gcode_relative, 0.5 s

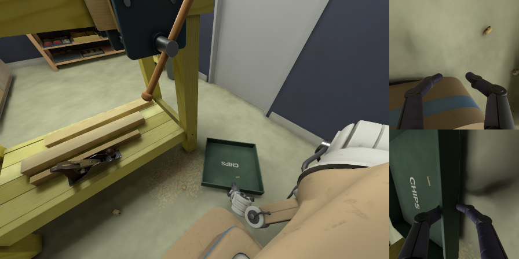R 249 -380 68, 33 -42 -85, -52 67 -53, 5, tips 0 -10 146, 0 11 147. L 168 317 157, 27 0 -96, 96 0 27, 45, tips 0 31 146, 0 -31 147. Base. Head -40 48. Camera 199 -50 878, 51 -43 -74, -64 -77 0

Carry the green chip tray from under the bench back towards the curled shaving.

T1 G91 G1 X-0.2 Y0.4 Z0.4 A-0.1 B0.3 C0.2 S0.0
T2 G91 G1 X0.0 Y0.0 Z0.0 A0.0 B0.0 C0.0 S45.1
M100 (base) 5.7 -83.1 5.5
